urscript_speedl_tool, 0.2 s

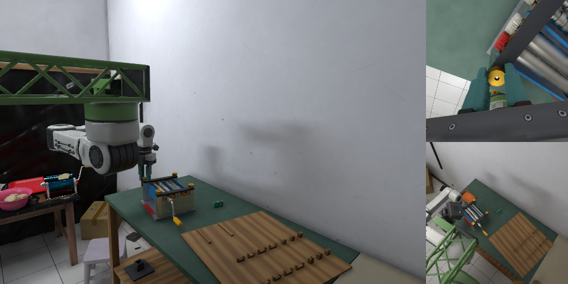R -308 435 1163, 0 100 -1, 98 0 -21, 25. Base. Camera 569, 1 21 98, 100 -4 0

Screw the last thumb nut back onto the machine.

speedl(in_tool([0.000, 0.000, 0.000, 0.00, 0.03, 0.22]), a=5)
rq_move(148)
set_base([0.000, 0.000, 0.00])
